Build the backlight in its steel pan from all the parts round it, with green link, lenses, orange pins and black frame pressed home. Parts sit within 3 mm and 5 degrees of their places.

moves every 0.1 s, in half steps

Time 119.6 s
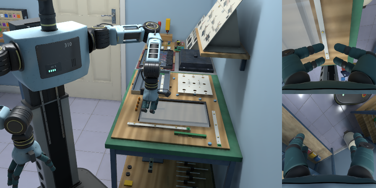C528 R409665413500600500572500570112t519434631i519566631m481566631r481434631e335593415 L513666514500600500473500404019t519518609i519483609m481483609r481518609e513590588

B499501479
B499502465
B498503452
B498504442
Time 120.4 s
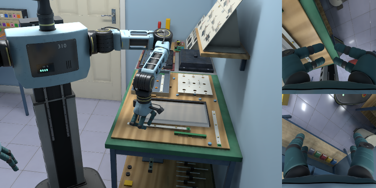C528 R372665418500600500590500543112t519434631i519566631m481566631r481434631e305593441 L503666481500600500444500417019t519518609i519483609m481483609r481518609e526590554

B497505421
B497505424
B497505429
B498504437
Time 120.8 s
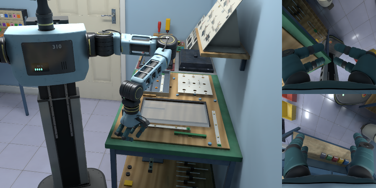C528 R350665428500600500597500523112t519434631i519566631m481566631r481434631e289593465 L491666461500600500428500431019t519518609i519483609m481483609r481518609e529590527

B498503447
B499502458
B499502470
B499501483
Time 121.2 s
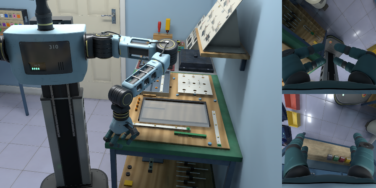C528 R339665435500600500599500512112t519434631i519566631m481566631r481434631e281593481 L482666452500600500420500440019t519518609i519483609m481483609r481518609e527590511

hold
hold
hold
hold
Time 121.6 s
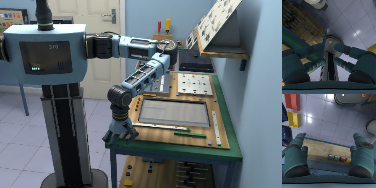C528 R338665435500600500599500512112t519434631i519566631m481566631r481434631e281593482 L482666452500600500420500440019t519518609i519483609m481483609r481518609e527590510

L537504518500478500500
L578508538500454500500
L618514557500430500500
L637516567500420500500
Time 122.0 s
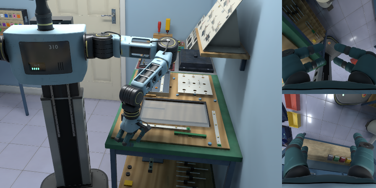C528 R338665435500600500599500512112t519434631i519566631m481566631r481434631e281593482 L495667458500600500439500421019t519518609i519483609m481483609r481518609e529591521

L646518571500414500500
L648518570500412498500
L650518570500410498500e483504597
L648518570500410498500e482506582
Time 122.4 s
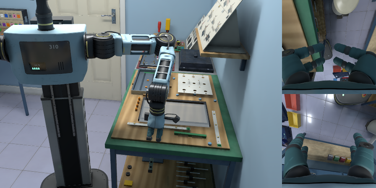C528 R339665435500600500599500512112t519434631i519566631m481566631r481434631e281593482 L520670469500600499486499401019t519518609i519483609m481483609r481518609e527591540

L648518572500410498500e481508566
L650518572500412498500e486504546
L650516572500412498500e490504528
L650518570500412498500e495504513
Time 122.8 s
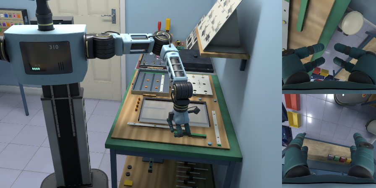C528 R339665435500600500599500512112t519434631i519566631m481566631r481434631e281593482 L545674481499600499536500407019t519518609i519483609m481483609r481518609e524592550

L648516570500410498500e500504500
L648518570500410498500e505506485
L648516570500410498500e511506470
L648518570500412498500e515506452
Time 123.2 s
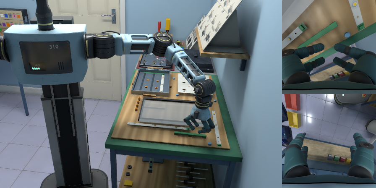C528 R339665435500600500599500512112t519434631i519566631m481566631r481434631e281593482 L570677493499600500578501437019t519518609i519483609m481483609r481518609e525593549

L646522569502412498500
L639528566502416498500
L610538551503434497500
L581546532501456494500e503536366
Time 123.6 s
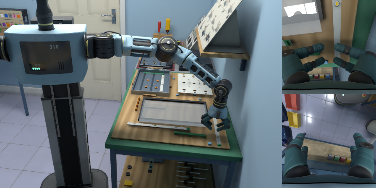C528 R339665435500600500599500512112t519434631i519566631m481566631r481434631e281593482 L590683504497600500597503478019t519518609i519483609m481483609r481518609e528593533

L548538513500478492500e495544403
L522526501e493538447
hold
hold
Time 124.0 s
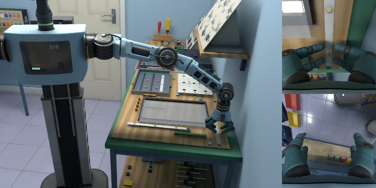C528 R339665435500600500599500512112t519434631i519566631m481566631r481434631e281593482 L595687505500600500599500484019t519518609i519483609m481483609r481518609e528599521

hold
hold
hold
L498508500
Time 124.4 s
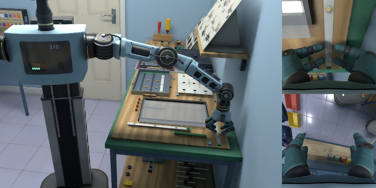C528 R339665435500600500599500512112t519434631i519566631m481566631r481434631e281593482 L595688505500600500599500484019t519518609i519483609m481483609r481518609e528599520

L498520500
L498528498500498500500
L497530497
L496522499
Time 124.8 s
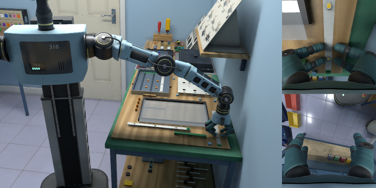C528 R339665435500600500599500512112t519434631i519566631m481566631r481434631e281593482 L595692504500600500599500485019t519518609i519483609m481483609r481518609e526606517

L496512501
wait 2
Li500499500
hold
Lt500495500i500505500m500505500r500495500
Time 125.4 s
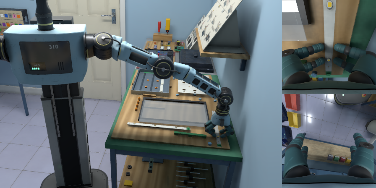C528 R338665435500600500599500512112t519434631i519566631m481566631r481434631e281593482 L595693504500600500599500485019t519518609i519483609m481483609r481518609e525609516

L498504502i500505500
hold
Lt500500501i500501500m500501500r500500501
Lt500499499i500502499m500502499r500498499
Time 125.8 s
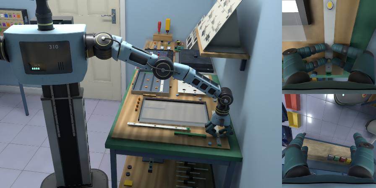C528 R338665435500600500599500512112t519434631i519566631m481566631r481434631e281593482 L595693504500600500599500485009t519513608i519488608m481488608r481513608e525609516

Lt500497498i500505497m500505497r500495497
Lt500496498i500506497m500506497r500494497
hold
L498498502
L498490502
L496470501500502500500
L490440500500504500500
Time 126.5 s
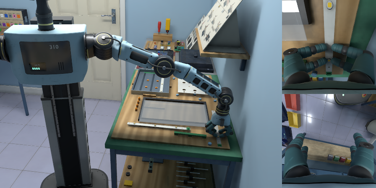C528 R339665435500600500599500512112t519434631i519566631m481566631r481434631e281593482 L595692504500600500599500485008t519512608i519488608m481488608r481512608e526605517

L461424489500518500500
L423426470500538502500e503428642
Re498496498 L390436449498558500500e488450635
L371448434498572498500
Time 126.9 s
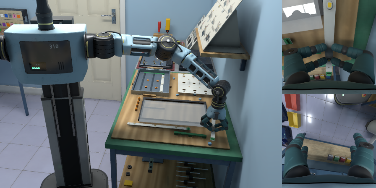C528 R339665435500600500599500512112t519434631i519566631m481566631r481434631e281592482 L585681501499600500595501468008t519512608i519488608m481488608r481512608e528591537

L358460431498578498500
L348472429500582500500
L345476433500582502500
L345480433500584502500e495492515
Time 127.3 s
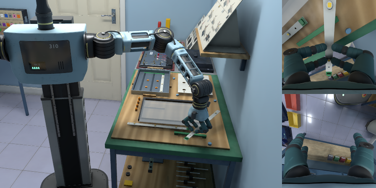C528 R339665435500600500599500512112t519434631i519566631m481566631r481434631e281592482 L561675488501600500571499429008t519512608i519488608m481488608r481512608e525587548

L344482435500582502500
L343482432502584502500
L343482434502582502500
L343482434502584502500
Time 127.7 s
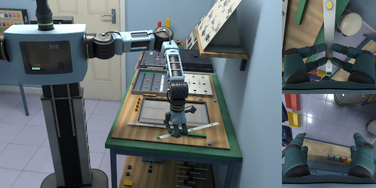C528 R339665435500600500599500512112t519434631i519566631m481566631r481434631e281593482 L536672476502600500530499405008t519512608i519488608m481488608r481512608e526586546

L343482434501582504500
L343482434501582504500
L343484434503582503500
L343484434502584502500
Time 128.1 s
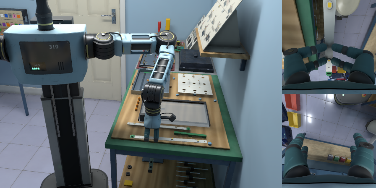C528 R339665435500600500599500512112t519434631i519566631m481566631r481434631e281593482 L510669465501600500483500401008t519512608i519488608m481488608r481512608e528589535

L348484435502580502500
L360484440500574502500e494524382
L387486454500558502500e488514399
L432492475500536502500
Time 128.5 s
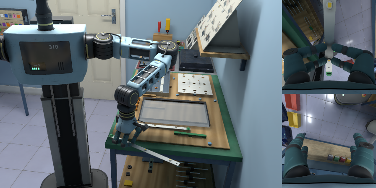C528 R338665435500600500599500512112t519434631i519566631m481566631r481434631e281593482 L486666454501600500443500418008t519512608i519488608m481488608r481512608e528593515

L471496492
hold
hold
hold
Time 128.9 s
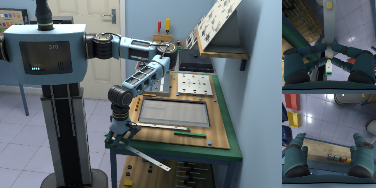C528 R338665435500600500599500512112t519434631i519566631m481566631r481434631e281593482 L483666452500600500437500422008t519512608i519488608m481488608r481512608e527593512

hold
hold
hold
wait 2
B500500501
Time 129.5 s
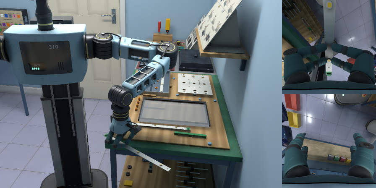C528 R338665435500600500599500512112t519434631i519566631m481566631r481434631e281593482 L483666452500600500438500422008t519512608i519488608m481488608r481512608e527593512

B500499506
B499498514
Li500506495 B499497523
L500500502 B499497531
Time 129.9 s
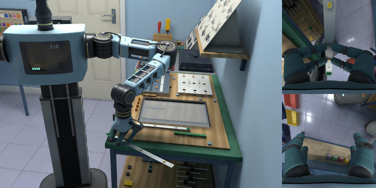C528 R342665432500600500599500516112t519434631i519566631m481566631r481434631e282593478 L485666456500600500441500419008t519512608i519488608m481488608r481512608e527593517

B499496539
B499495546
B498494553
L500498502 B498493559
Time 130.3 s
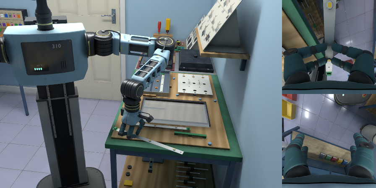C528 R355665426500600500595500530112t519434631i519566631m481566631r481434631e289593464 L494666469500600500453500412008t519512608i519488608m481488608r481512608e527593533

B498493565
B498492570
B498492575
B498491579
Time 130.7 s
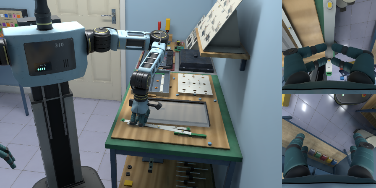C528 R375665419500600500587500549112t519434631i519566631m481566631r481434631e302593444 L502666490500600500472500404008t519512608i519488608m481488608r481512608e522593559

B498491582
B498490585
B498490587
B497490588
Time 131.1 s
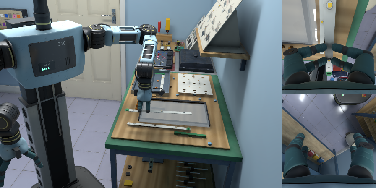C528 R400665417500600500573500569112t519434631i519566631m481566631r481434631e323593423 L506666517500600500496500400008t519512608i519488608m481488608r481512608e508593588

B497490588
B498490587
B498490586
B498490583
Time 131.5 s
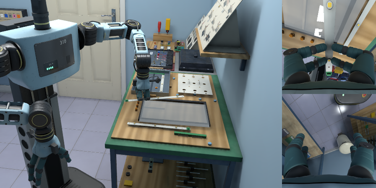C528 R426665421500600500553500585112t519434631i519566631m481566631r481434631e349593408 L503666544500600500521500402008t519512608i519488608m481488608r481512608e488593614

B498491580
B498491577
B498492573
B498493568
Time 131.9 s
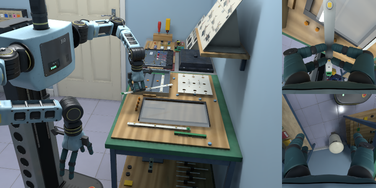C528 R446665430500600500534500594112t519434631i519566631m481566631r481434631e375593400 L495666567500600500542500409008t519512608i519488608m481488608r481512608e464593632

B498493561
B498494555
B498494549
B499495542
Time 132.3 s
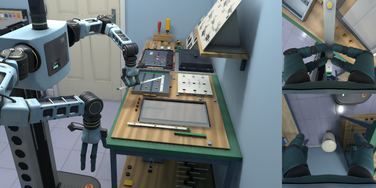C528 R459665439500600500519500598112t519434631i519566631m481566631r481434631e395593398 L487666582500600500556500417008t519512608i519488608m481488608r481512608e445593642

B499496534
B499498526
B499498518
B500499510
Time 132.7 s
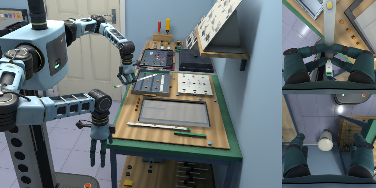C528 R465665444500600500512500599112t519434631i519566631m481566631r481434631e405593399 L482666588500600500561500421008t519512608i519488608m481488608r481512608e435593645

hold
hold
hold
hold
hold
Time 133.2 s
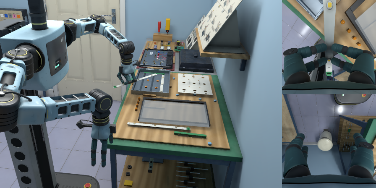C528 R465665444500600500512500599112t519434631i519566631m481566631r481434631e406593399 L482666588500600500561500421008t519512608i519488608m481488608r481512608e434593645

L504502517500474500500
L511504533500450502500
L516508549502426502500
L516508557502416502500
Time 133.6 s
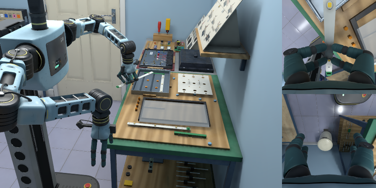C528 R465665444500600500512500599112t519434631i519566631m481566631r481434631e406593399 L484667592499600500577500437008t519512608i519488608m481488608r481512608e433593646

L518510559503412503500
L518510559503412503500
L519510560503412503500
L520508558503412503500
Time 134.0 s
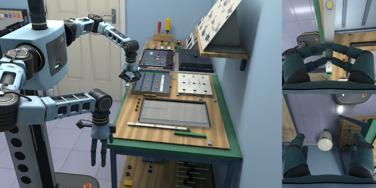C528 R465665444500600500512500599112t519434631i519566631m481566631r481434631e406593399 L487668602497600500599503483008t519512608i519488608m481488608r481512608e430593647

L520508558504410501500
L518510559504410501500
L518510559506410501500
L518510559505412503500
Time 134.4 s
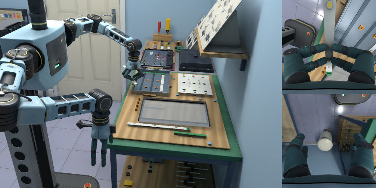C528 R465665444500600500512500599112t519434631i519566631m481566631r481434631e406593399 L490670612496600500593504536008t519512608i519488608m481488608r481512608e428593648

L518508557505412503500
L518510557506412501500
L518508557508412502500
L520508558508412502500m500506496
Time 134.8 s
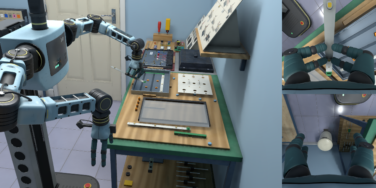C528 R465665444500600500512500599112t519434631i519566631m481566631r481434631e406593399 L493672622494600500563504577008t519512608i519488608m481488608r481512608e429594648

L519508560508412502500
L519510560508412502500e515500495
L518510557508412502500e518498494
L518508557510412502500
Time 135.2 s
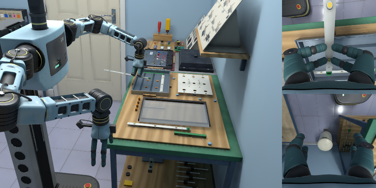C528 R465665444500600500512500599112t519434631i519566631m481566631r481434631e406593399 L497674632492600500517501599008t519512608i519488608m481488608r481512609e431594647

L518508557510412502500
L518508557510412500500
L518508557510412500500
L518508557512412501500
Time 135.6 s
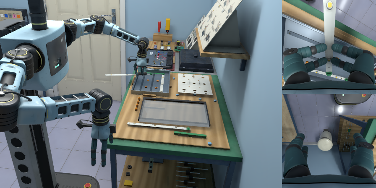C528 R465665444500600500512500599112t519434631i519566631m481566631r481434631e406593399 L500676642490599501465496594008t519512609i519488608m481488608r481512609e434595646

L519508560512412503500
L518510557512412503500
L520510558512412501500
L518510557512412501500
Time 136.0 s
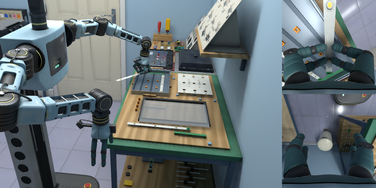C528 R465665444500600500512500599112t519434631i519566631m481566631r481434631e406593399 L504677652487599501424490564008t519512609i519488608m481488608r481512609e439597643

L518514557512414501500
L515522553512420501500
L512540539510440500500
L507554524508460500500
